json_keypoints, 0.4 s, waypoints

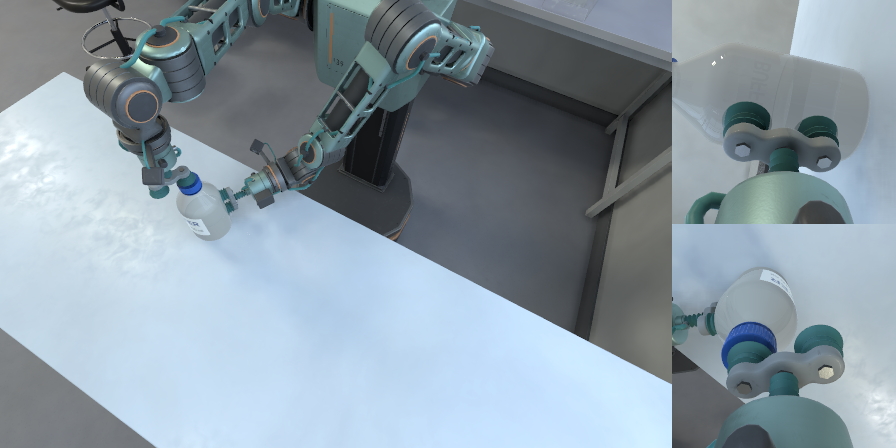R 706 -79 1076, 5 0 -100, 92 -40 4, 0. L 646 -50 962, 87 -49 -8, -6 4 -100, 0. Camera 887 325 1589, -45 -20 -87, -49 87 5
{"right": {"points": [700.5, -79.6, 1196.0, 697.1, -75.1, 1075.8, 715.4, -83.1, 1076.6]}, "left": {"points": [542.1, 9.5, 971.3, 645.5, -49.1, 952.1, 646.7, -50.0, 972.0]}}

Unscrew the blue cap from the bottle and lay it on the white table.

{"right": {"points": [687.6, -70.9, 1176.1, 700.2, -76.3, 1056.5, 718.2, -84.2, 1060.4]}, "left": {"points": [542.7, 9.4, 972.5, 645.9, -49.5, 952.8, 647.3, -50.3, 972.7]}}
